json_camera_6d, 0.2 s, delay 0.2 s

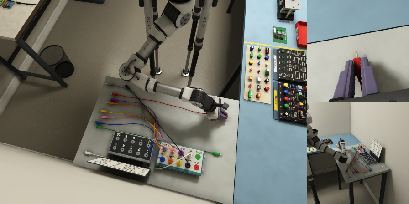R 366 70 954, 74 40 54, -19 90 -40, 11. Base. Camera 952, -5 -40 -92
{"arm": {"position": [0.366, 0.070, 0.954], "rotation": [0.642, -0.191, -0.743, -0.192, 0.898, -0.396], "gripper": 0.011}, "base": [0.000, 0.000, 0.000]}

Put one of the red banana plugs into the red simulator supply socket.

{"arm": {"position": [0.331, 0.108, 0.896], "rotation": [0.869, -0.179, -0.462, -0.073, 0.875, -0.478], "gripper": 0.000}, "base": [0.000, 0.000, 0.000]}
